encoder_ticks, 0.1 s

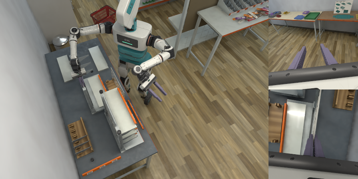R joints 98 50 -110 85 -79 62 -18, 565 -274 217, 18 19 -96, 76 -65 1, 4. L joints 126 35 -119 73 -122 107 96, 589 483 554, 21 86 -47, 97 -24 0, 54. Torso joints 402. Base. Camera 1287 592 1709, -49 -23 -84, -41 91 -1
3168,2617,797,3010,1151,2758,1845,4,3477,2444,698,2879,656,3265,3143,54,402,0,0,2048

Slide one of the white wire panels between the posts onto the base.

3164,2613,789,3008,1151,2746,1844,0,3477,2444,698,2879,656,3265,3143,54,402,0,0,2048
